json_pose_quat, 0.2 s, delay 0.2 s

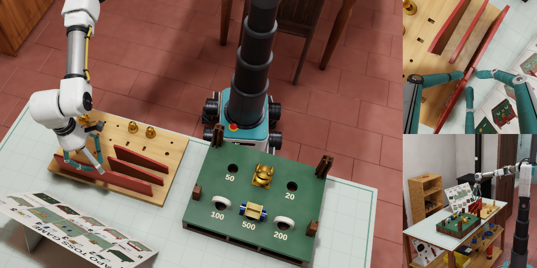R 595 -491 124, 5 22 -97, 97 -24 -1, 28, tips 0 -21 199, 18 10 199, -18 10 199. Base. Camera 1144 -161 1241, -53 -2 -85, -7 100 2
{"arm": {"position": [0.595, -0.491, 0.124], "rotation": [0.073, -0.781, -0.613, -0.089], "gripper": 0.028, "thumb": [0.000, -0.021, 0.199], "index": [0.018, 0.010, 0.199], "middle": [-0.018, 0.010, 0.199]}, "base": [0.000, 0.000, 0.000]}

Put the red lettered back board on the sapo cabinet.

{"arm": {"position": [0.595, -0.492, 0.123], "rotation": [0.070, -0.782, -0.614, -0.086], "thumb": [0.000, -0.020, 0.200], "index": [0.017, 0.011, 0.199], "middle": [-0.018, 0.011, 0.199]}}
